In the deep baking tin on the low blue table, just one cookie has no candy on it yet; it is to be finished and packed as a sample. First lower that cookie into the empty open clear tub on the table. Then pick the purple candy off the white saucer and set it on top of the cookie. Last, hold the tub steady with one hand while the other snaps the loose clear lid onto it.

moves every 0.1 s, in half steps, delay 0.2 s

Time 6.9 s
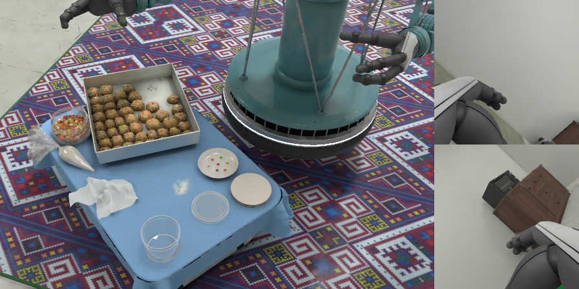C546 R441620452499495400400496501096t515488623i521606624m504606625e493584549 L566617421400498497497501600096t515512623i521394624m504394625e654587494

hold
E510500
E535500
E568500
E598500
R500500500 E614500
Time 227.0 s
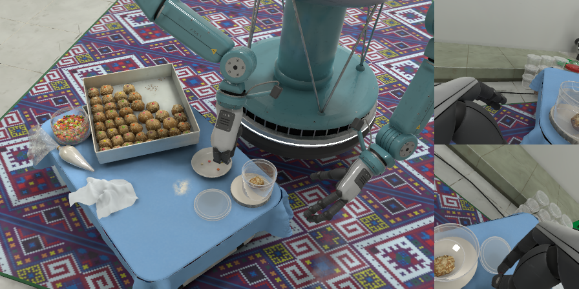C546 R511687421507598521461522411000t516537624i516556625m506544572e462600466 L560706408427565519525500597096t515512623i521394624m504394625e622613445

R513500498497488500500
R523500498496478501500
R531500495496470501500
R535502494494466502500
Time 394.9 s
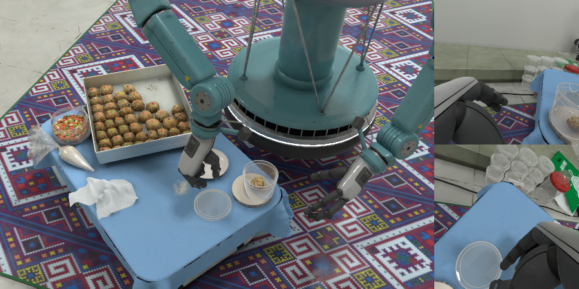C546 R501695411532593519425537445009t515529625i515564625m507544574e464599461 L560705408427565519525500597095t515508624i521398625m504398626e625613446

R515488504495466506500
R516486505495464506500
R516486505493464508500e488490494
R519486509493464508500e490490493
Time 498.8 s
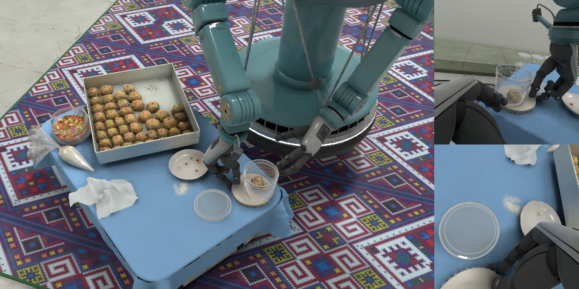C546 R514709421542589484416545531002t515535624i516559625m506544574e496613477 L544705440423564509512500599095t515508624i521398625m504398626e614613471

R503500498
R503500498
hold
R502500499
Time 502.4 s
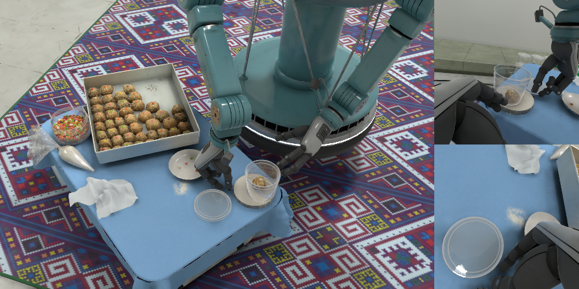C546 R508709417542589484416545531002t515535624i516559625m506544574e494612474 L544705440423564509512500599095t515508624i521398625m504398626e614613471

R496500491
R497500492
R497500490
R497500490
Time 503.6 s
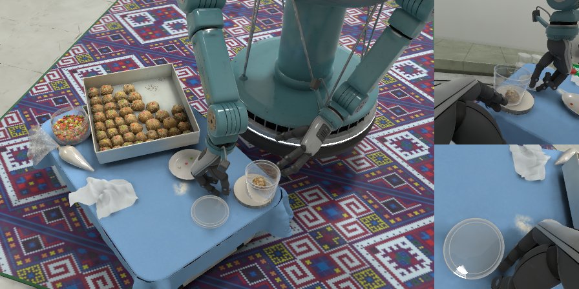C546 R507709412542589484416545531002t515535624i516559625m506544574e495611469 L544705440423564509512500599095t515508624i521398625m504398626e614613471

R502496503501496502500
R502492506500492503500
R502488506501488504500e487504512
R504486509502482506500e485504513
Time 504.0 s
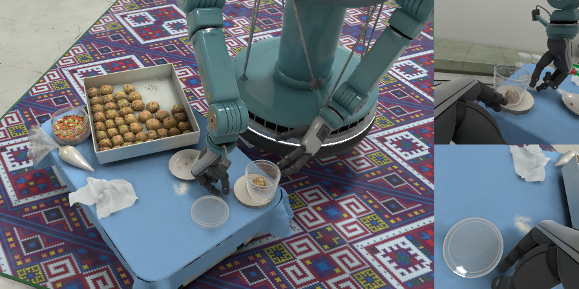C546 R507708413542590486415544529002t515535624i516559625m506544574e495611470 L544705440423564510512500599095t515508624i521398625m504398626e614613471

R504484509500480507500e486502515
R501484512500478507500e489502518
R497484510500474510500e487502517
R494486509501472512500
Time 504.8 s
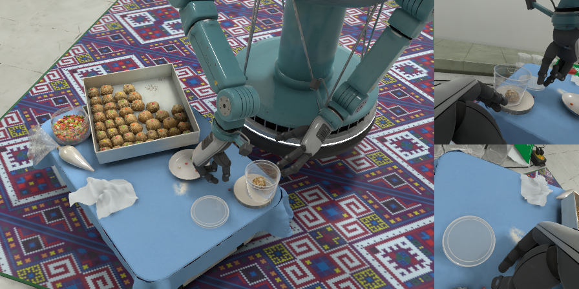C546 R506702417532595499405532499002t515535624i516559625m506544574e489612476 L544705440423564509512500599095t515508624i521398625m504398626e614613471

R494494505500482507500
R496496501499488506500
R495498504500492503500
hold
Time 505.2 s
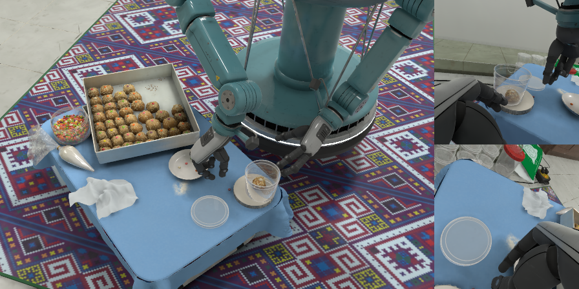C546 R504700418526596503404526487002t515535624i516559625m506544574e487612478 L544705440423564509512500599095t515508624i521398625m504398626e614613471

hold
hold
R502500499500498500500
R502500499500494503500
R502500499500488503500
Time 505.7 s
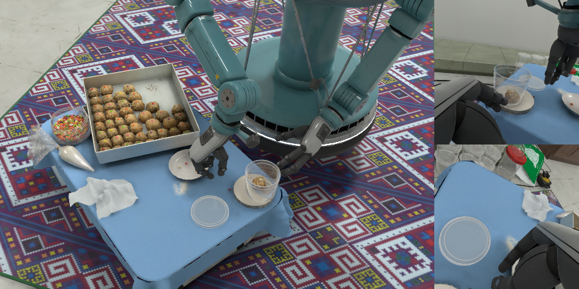C546 R503700419526597504405526485002t515535624i516559625m506544574e486612478 L544705440423564509512500599095t515508624i521398625m504398626e614613471

R502500499498482504500
R503502498498476504500
R504502499496472505500
R503502498498470507500
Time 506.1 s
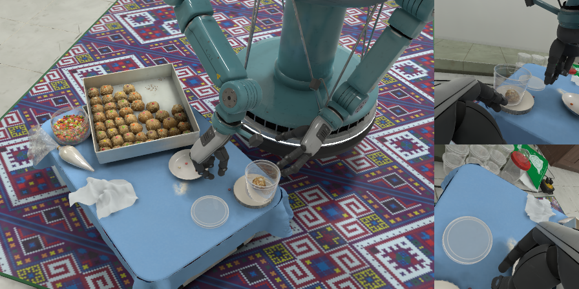C546 R504700419523597505406523475002t515535624i516559625m506544574e485612478 L544705440423564509512500599095t515508624i521398625m504398626e614613471

R504502499498468507500
R505502496498466507500e482496499
R504502499496466508500
R504502499496466508500
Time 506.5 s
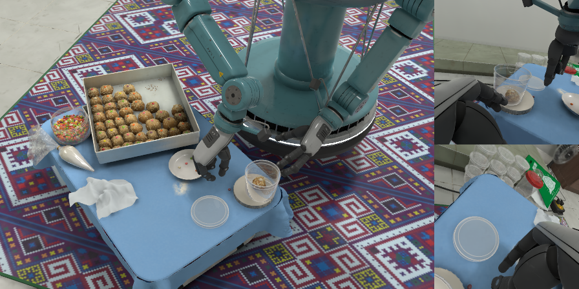C546 R505701418517598508413519454002t515535624i516559625m506544574e483612479 L544705440423564509512500599095t515508624i521398625m504398626e614613471

R504502499496466505500
R503502498496468505500
R504502499498472507500
R504502499498476504500
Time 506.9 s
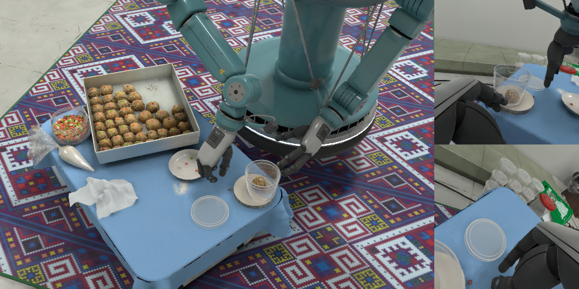C546 R505701418510599509427513433002t515535624i516559625m506544574e480611479 L544705440423564509512500599095t515508624i521398625m504398626e614613471

R502502499498480504500
R502500499500484503500
R500500500500490503500
hold
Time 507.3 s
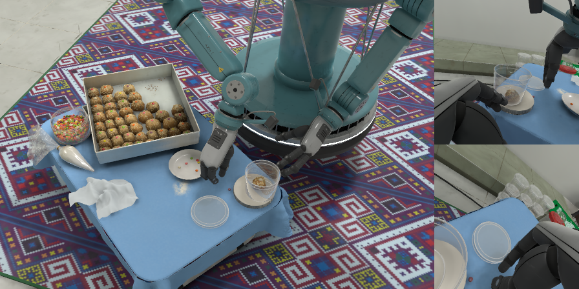C546 R506702418504600508439509422002t515535624i516559625m506544574e478611479 L544705440423564510512500599095t515508624i521398625m504398626e614613471

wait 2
Rt501499500i500503501
Rt500489502i499510502
Rt500474503i498523503
Rt501468501i498534500
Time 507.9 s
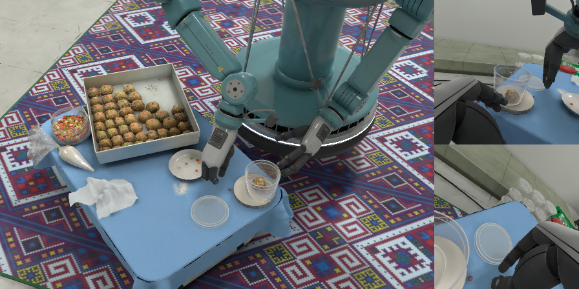C546 R506702418503600508441509420003t515534624i516560626m506544574e478611479 L544705440423564509512500599095t515508624i521398625m504398626e614613471

Rt501465498i499535497
Rt501478497
Rt500484496i502513497
Ri502505498
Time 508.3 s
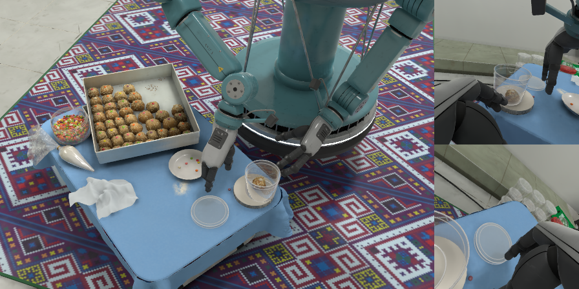C546 R506702418503600508441509420057t516498626i514597626m506544574e478611479 L544705440423564509512500599095t515508624i521398625m504398626e614613471

hold
Rt499504501i500498501
R500500500499498498500t500511501i500494500
Rt500515501i500489500
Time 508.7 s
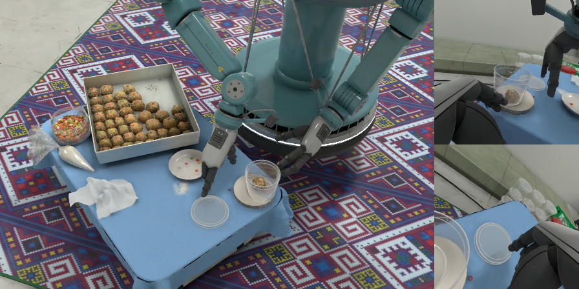C546 R506702418503600508441509420070t515488623i516602625m506544574e478611479 L544705440423564509512500599095t515508624i521398625m504398626e614613471

R501500502500496500500t500513496i500488497
R503500500500496500500t500511491i500488490
R502500499498494501500t500513483i500487483
R500500500498494501500i500489485
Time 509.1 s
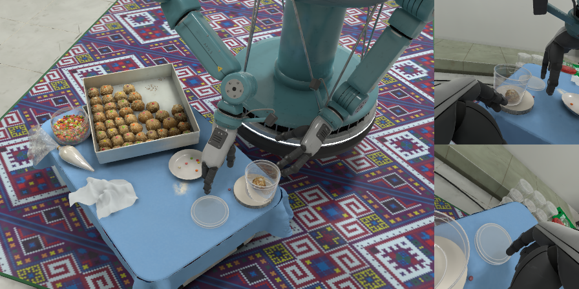C546 R506702418504600508443509418047t516504623i516589624m506544574e477611480 L544705440423564509512500599095t515508624i521398625m504398626e614613471

R501500502498492501500t501512490i501490491
R503498500498492501500t501511496i501490498e490496497
R503498500498490501500t501510499i501489500e489496495
R502500499498490501500t501509499i502488500
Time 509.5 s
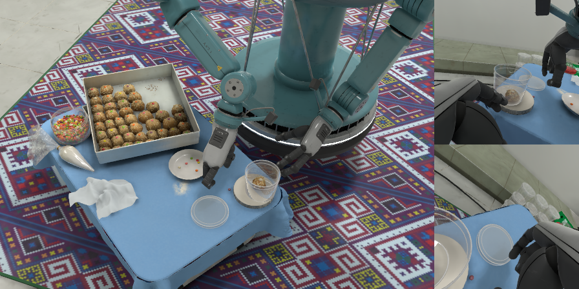C546 R506702418503600507447507416026t516518607i516575608m506544574e476610480 L544705440423564509512500599095t515508624i521398625m504398626e614613471

R503500500497488500500t501506500i501495500
R503500500497488500500t501505500i501495500
R503500500498488501500t500506500i500496500
R504500499498488501500t499500500i500498499
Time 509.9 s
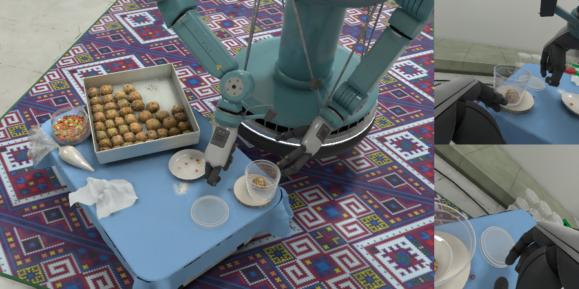C546 R507701418502600505454506411010t518529607i518563608m506544574e475610480 L544705440423564509512500599095t515508624i521398625m504398626e614613471

R504500499498486501500t500503497i501491496m500500498
R503500500497484502500t500499500i500499500m500499500
R503502500497484502500t500502499i500499500m500499500
R506504501497486500500t501508498i501495498m500500499
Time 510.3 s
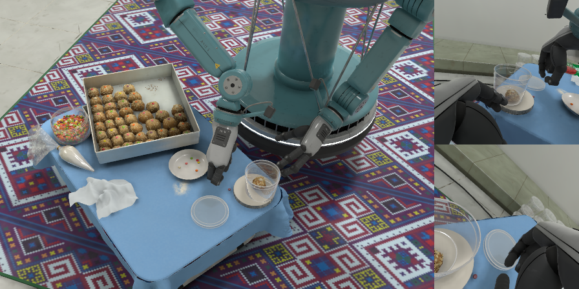C546 R507702418500600504462504407004t517532605i519558606m506544573e473609480 L544705440423564509512500599095t515508624i521398625m504398626e614613471

R504504499497486500500t500502501i500502501m500501500
R504506499497486502500t500500501
R504508502497484502500
R504508502498484501500m500500501
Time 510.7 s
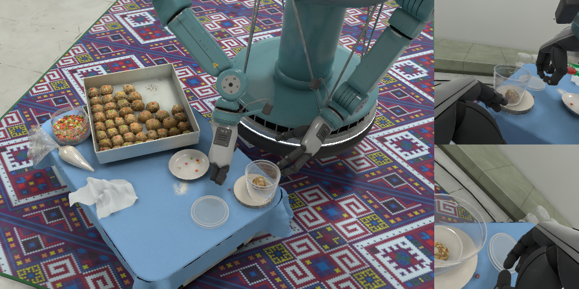C546 R508702418499600502473502404000t518536605i519557606m506544573e473609480 L544705440423564509512500599095t515508624i521398625m504398626e614613471

R503508500498488501500
R504510499498492501500
R506512501497494500500
R506512501499494498500
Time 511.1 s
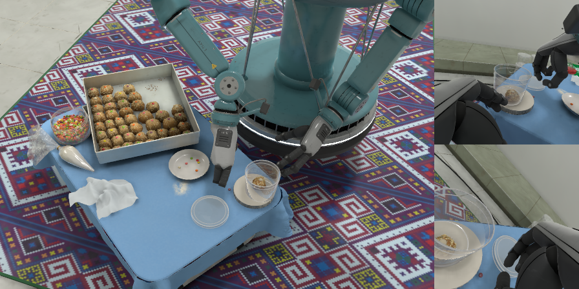C546 R509704418497600500482500402003t517534606i518560608m506544574e473609479 L544705440423564509512500599095t515508624i521398625m504398626e614613471

R503512500500494500500
R503512500500494500500
R503508500
hold
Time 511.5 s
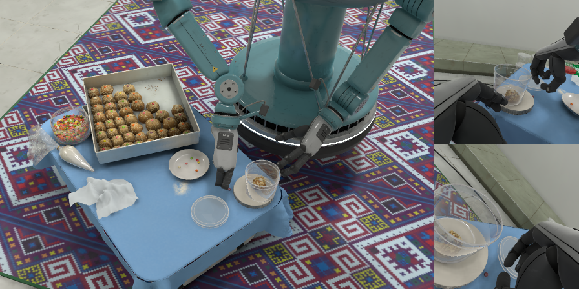C546 R510707418498600499487499401003t517534606i518560608m506544574e474610479 L544705440423564509512500599095t515508624i521398625m504398626e614613471

hold
hold
R499506498498498501500
R499512498497498502500
R500512500498496501500
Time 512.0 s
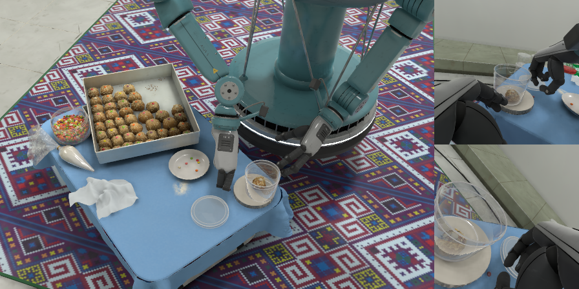C546 R510707418498600499488499401003t517534606i518560608m506544574e475610479 L544705440423564509512500599095t515508624i521398625m504398626e614613471

R503510500
R503508500497496500500
R503508500
R503508500500498500500e503498490
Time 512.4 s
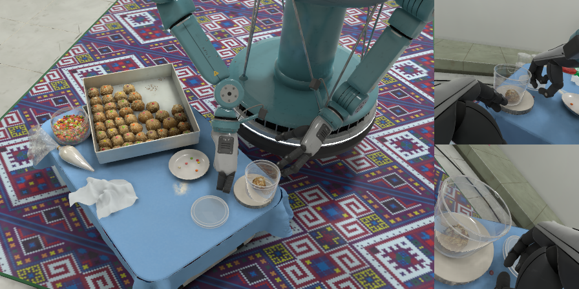C546 R511710418497600498490497400003t517534606i518560608m506544574e477610478 L544705440423564509512500599095t515508624i521398625m504398626e614613471

R502506499500498500500e503498490
R499502498500498500500
R500502500
hold
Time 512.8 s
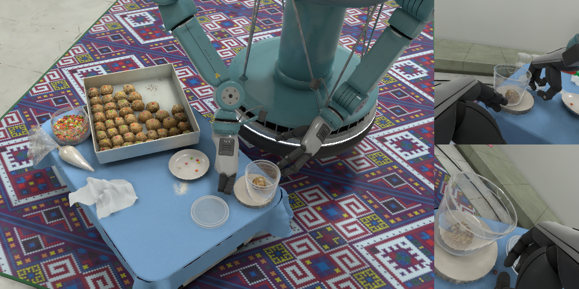C546 R511711418497600497492496400003t517534606i518560608m506544574e478610477 L544705440423564510512500599095t515508624i521398625m504398626e614613471

hold
hold
R500504497
R502508496
R504510495
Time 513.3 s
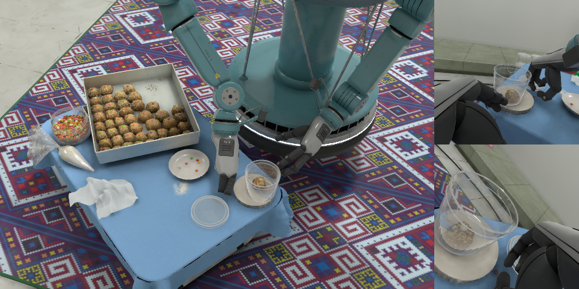C546 R511712418497600497493497400003t517534606i518560608m506544574e478610477 L544705440423564509512500599095t515508624i521398625m504398626e614613471

R502510499
R502510499
R500508500
R500506500
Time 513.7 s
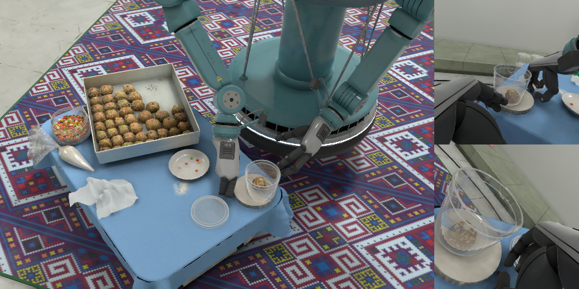C546 R511714417497600497493497400003t517534606i518560608m506544574e481611476 L544705440423564509512500599095t515508624i521398625m504398626e614613471

hold
R500502500
hold
hold
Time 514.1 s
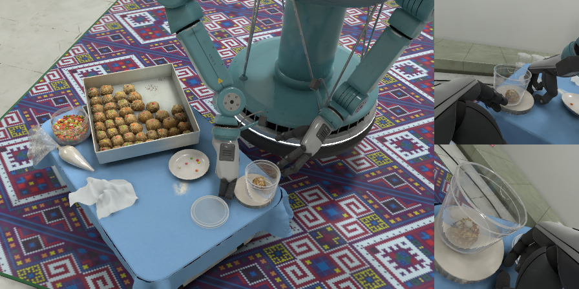C546 R511715417497600497493497400003t517534606i518560608m506544574e482611476 L544705440423564509512500599095t515508624i521398625m504398626e614613471

hold
R500502500
R500504500
hold
R500502500
hold
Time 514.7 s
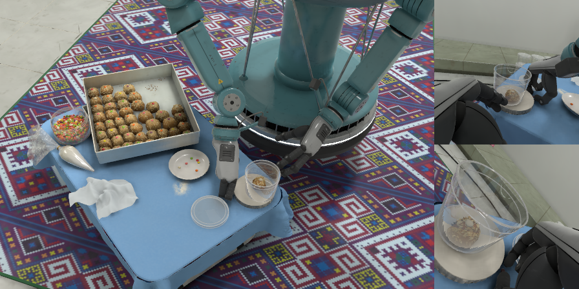C546 R511715417497600497493497400003t517534606i519560608m506544574e483611475 L544705440423564509512500599095t515508624i521398625m504398626e614613471

hold
Rt500501500
Ri499500500
hold
hold
R500502500
hold
hold
Rt501500501
hold
Rt501499501
Ri500500501
hold
hold
Rt500504500i500495500
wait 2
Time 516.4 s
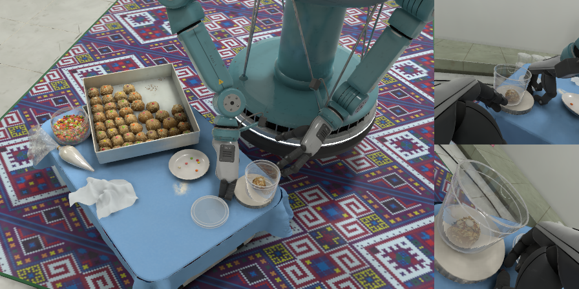C546 R511715417497600497493497400002t518535606i518559608m506544574e483611475 L544705440423564509512500599095t515508624i521398625m504398626e614613471

Rt500502500i501495500
R501502502
Rt500498500i500499500
Rt500499499i500500499m500500498
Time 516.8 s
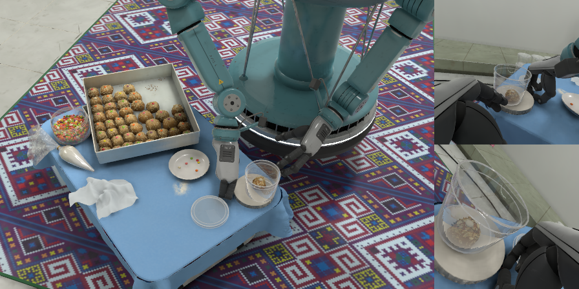C546 R511715417497600497493496400000t518538606i519554608m506544574e483611475 L544705440423564509512500599095t515508624i521398625m504398626e614613471

Rt500501499i500499499m500500497
Ri500498500
Rm500500497
hold
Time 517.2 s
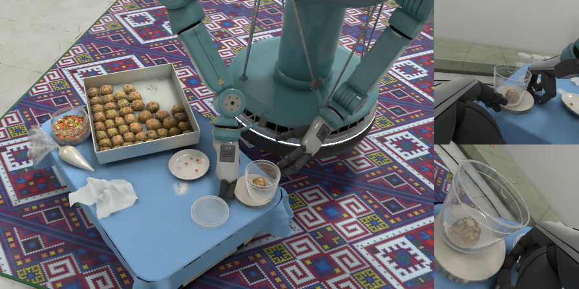C546 R511715417497600497493497400000t518538606i519553607m506544572e483611475 L544705440423564509512500599095t515508624i521398625m504398626e614613471

Rm500500498
Rt500501500
hold
hold
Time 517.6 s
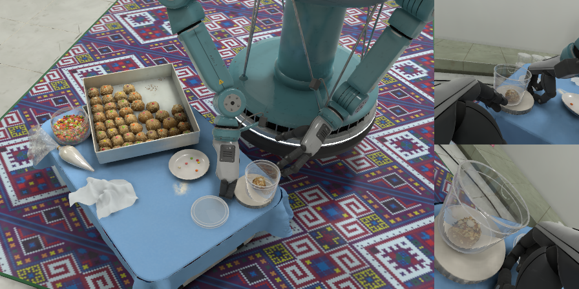C546 R511715417497600497493497400000t518538606i519552607m507544570e483611475 L544705440423564509512500599095t515508624i521398625m504398626e614613471

Ri500499500
hold
hold
hold
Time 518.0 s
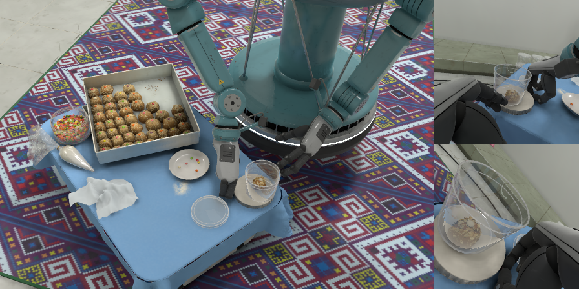C546 R511715417497600497493497400000t518539606i519552607m507544569e483611475 L544705440423564509512500599095t515508624i521398625m504398626e614613471

Rt500501500
hold
hold
R500502500502498499500
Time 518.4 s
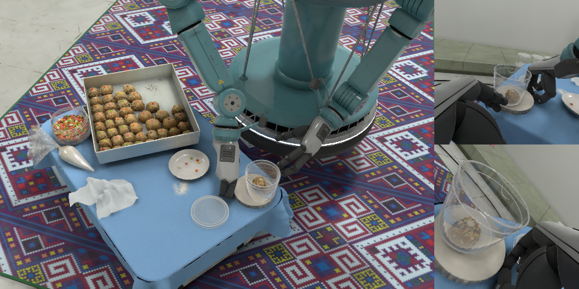C546 R511715417497600497493497400000t518539606i519552607m507544569e483611475 L544705440423564509512500599095t515508624i521398625m504398626e614613471

hold
hold
R501498502i500499500
hold
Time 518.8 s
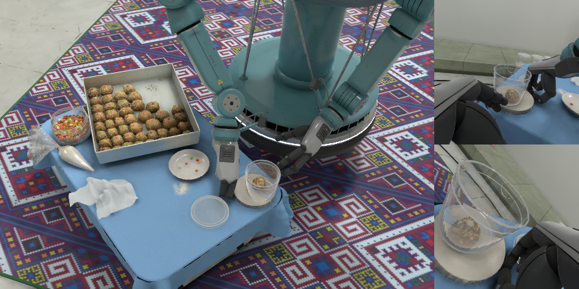C546 R511715417498600497493497400000t518539606i519552607m507544569e483611475 L544705440423564509512500599095t515508624i521398625m504398626e614613471

R500494500
R499490498
R499488498t500501500
R502488499
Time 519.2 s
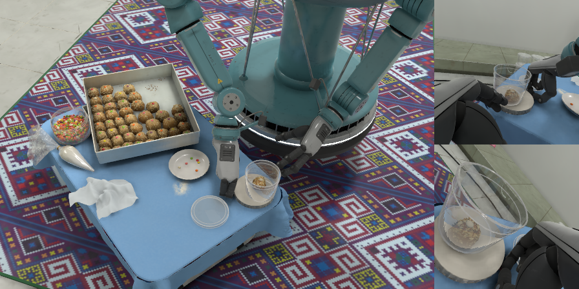C546 R511714417498600498493497400000t518539606i519551607m507544569e481611476 L544705440423564509512500599095t515508624i521398625m504398626e614613471

R500488500
R500490500t500502499
Ri500499499
hold
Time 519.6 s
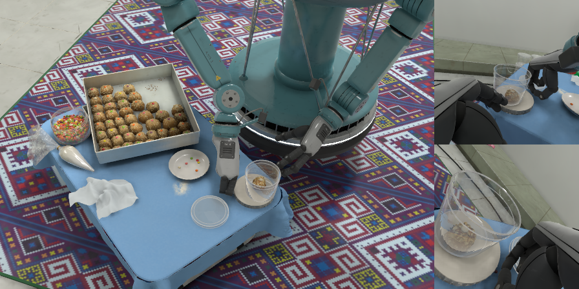C546 R512712417498600497493497400000t518539606i519551608m507544569e479610477 L544705440423564509512500599095t515508624i521398625m504398626e614613471

hold
Rt501500500i500500499
Rt500498500i499504500m500500502
R502500499500502500500t500496501i499507501
Rt500495501i499507501
Rm500500502
Rt500498500m500500502
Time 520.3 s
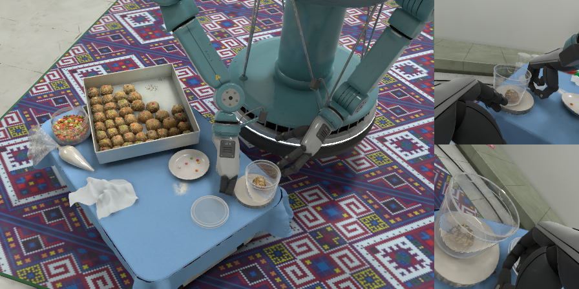C546 R512712417498600497493497400000t518537606i519556608m507544571e479610476 L544705440423564509512500599095t515508624i521398625m504398626e614613471

R500502500
R500506500m500500502
R500506500
hold
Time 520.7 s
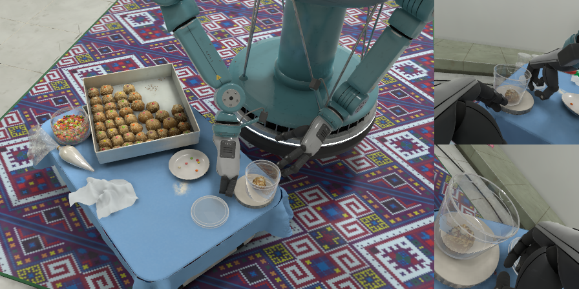C546 R512712417497600497493497400002t518534607i518559608m507544573e480611476 L544705440423564509512500599095t515508624i521398625m504398626e614613471

hold
R500504500
R500508500
R498510501500498503500
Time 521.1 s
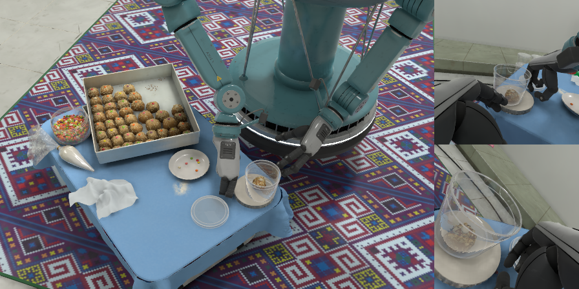C546 R512713417498600497493497400002t518534607i518559608m507544574e480611476 L544705440423564509512500599095t515508624i521398625m504398626e614613471

R498508501
R500506500500500500500
hold
R502500499
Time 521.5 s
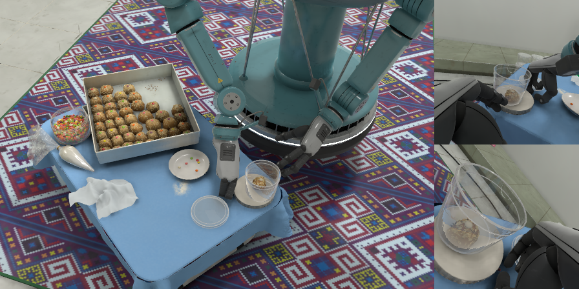C546 R512715417497600497493497400002t518534607i518559608m507544574e482611476 L544705440423564509512500599095t515508624i521398625m504398626e614613471

R504500499
R507500500
R507500500
R507500500
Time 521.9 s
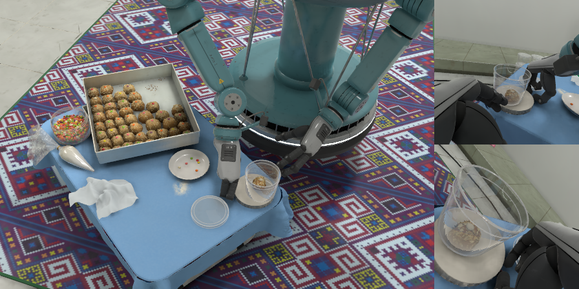C546 R512715416497600497493497400002t518534607i518559608m507544574e483611475 L544705440423564509512500599095t515508624i521398625m504398626e614613471

R507500500
hold
hold
R500502500
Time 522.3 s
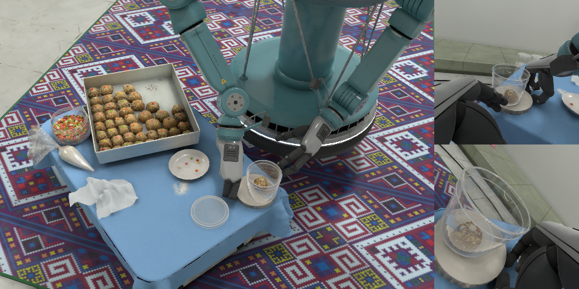C546 R514715416497600497493497400002t518534607i518559608m507544574e484611475 L544705440423564509512500599095t515508624i521398625m504398626e614613471

R497502500
R494500499
R493500500
hold
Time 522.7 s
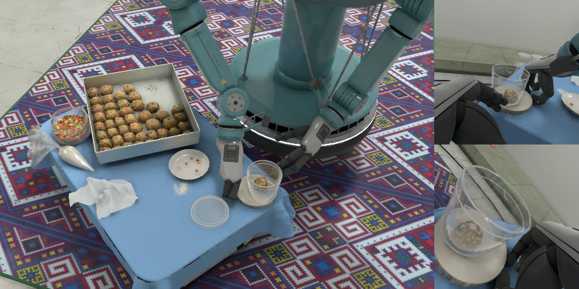C546 R513715416497600497493497400002t518534607i518559608m507544574e484611475 L544705440423564509512500599095t515508624i521398625m504398626e614613471

hold
hold
hold
hold
